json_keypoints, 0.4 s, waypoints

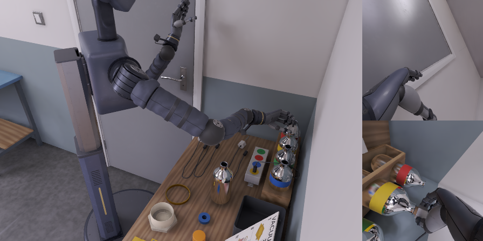R 740 -360 245, 54 -79 -27, 83 56 2, 27, tips 14 28 124, 19 69 125, 4 70 125, -12 63 121, -27 66 109. L 450 109 694, 69 -35 64, -2 -88 -47, 96, tips 15 12 123, 21 -106 124, 4 -106 125, -13 -107 122, -28 -104 102. Base. Camera -112 -1081 987, 33 75 -57, 92 -40 0
{"right": {"points": [674.4, -265.1, 277.8, 720.5, -373.3, 244.6, 759.0, -347.2, 245.7], "thumb": [14.4, 28.1, 123.8], "index": [19.0, 69.4, 125.1], "middle": [4.0, 70.0, 124.7], "ring": [-12.2, 63.2, 121.5], "little": [-27.2, 65.5, 109.4]}, "left": {"points": [367.9, 150.4, 617.2, 449.4, 57.3, 666.8, 451.2, 160.0, 720.8], "thumb": [15.0, 12.0, 123.1], "index": [21.1, -105.6, 124.2], "middle": [4.0, -106.2, 125.3], "ring": [-12.6, -106.9, 121.5], "little": [-28.2, -104.4, 102.2]}, "base": [0.0, 0.0, 0.000]}

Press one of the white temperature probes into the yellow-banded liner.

{"right": {"points": [674.5, -265.0, 274.4, 726.9, -369.0, 241.1, 753.1, -351.1, 241.9], "thumb": [17.4, 70.1, 102.8], "index": [20.0, 40.4, 114.1], "middle": [5.0, 53.0, 117.7], "little": [-27.5, 66.4, 109.4]}, "left": {"points": [367.8, 150.5, 617.1, 449.2, 57.4, 666.8, 451.0, 160.0, 720.8]}, "base": [-0.1, 0.0, 0.000]}
